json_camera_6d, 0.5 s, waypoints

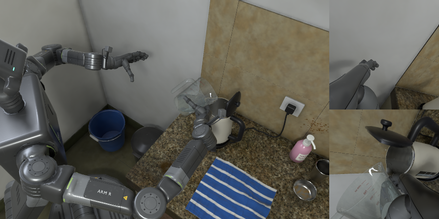R 120 -40 1139, -49 -71 51, 64 10 76, 96, tips 14 -12 123, 21 112 120, 4 105 125, -12 104 122, -28 102 104. L -104 -184 1275, 81 54 24, -33 75 -58, 96, tips 15 36 106, 21 -129 107, 4 -130 108, -13 -131 104, -30 -124 85. Camera 1139, -1 -61 -79
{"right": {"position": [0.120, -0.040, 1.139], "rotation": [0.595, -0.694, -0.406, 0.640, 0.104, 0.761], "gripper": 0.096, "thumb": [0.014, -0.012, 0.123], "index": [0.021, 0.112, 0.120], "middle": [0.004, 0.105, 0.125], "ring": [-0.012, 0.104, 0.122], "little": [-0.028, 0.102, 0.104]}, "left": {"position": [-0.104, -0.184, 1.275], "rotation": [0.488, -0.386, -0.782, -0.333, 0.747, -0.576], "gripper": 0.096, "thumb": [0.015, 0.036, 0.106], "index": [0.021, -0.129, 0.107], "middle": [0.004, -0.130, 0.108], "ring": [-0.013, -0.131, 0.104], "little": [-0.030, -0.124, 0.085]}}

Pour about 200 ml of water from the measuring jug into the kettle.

{"right": {"position": [0.120, -0.040, 1.139], "rotation": [0.595, -0.694, -0.407, 0.641, 0.103, 0.761], "gripper": 0.091, "thumb": [0.013, 0.011, 0.125], "index": [0.020, 0.091, 0.126], "middle": [0.004, 0.088, 0.126], "ring": [-0.012, 0.097, 0.123], "little": [-0.028, 0.102, 0.103]}, "left": {"position": [-0.104, -0.184, 1.275], "rotation": [0.488, -0.386, -0.783, -0.333, 0.747, -0.575], "gripper": 0.096, "thumb": [0.016, 0.036, 0.106], "index": [0.021, -0.130, 0.107], "middle": [0.004, -0.130, 0.108], "ring": [-0.013, -0.131, 0.104], "little": [-0.030, -0.125, 0.083]}}
